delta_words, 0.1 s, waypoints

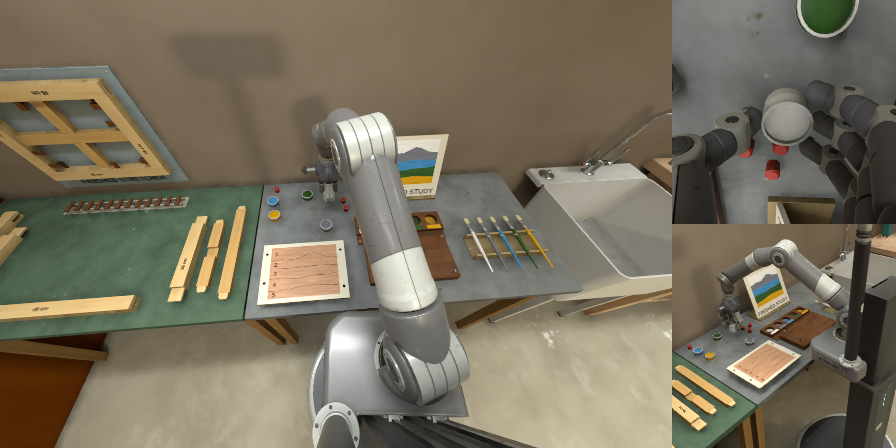R -30 712 676, 0 100 0, -8 0 100, 43, tips 0 -31 175, 30 28 177, 0 35 179, -30 28 177. Base. Camera 777, 0 81 58, 100 0 0

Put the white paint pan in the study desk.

R right 30 up 30 near 20 tipaway 0 close 15t500506499i500500500m500489498r500500500 B500500500
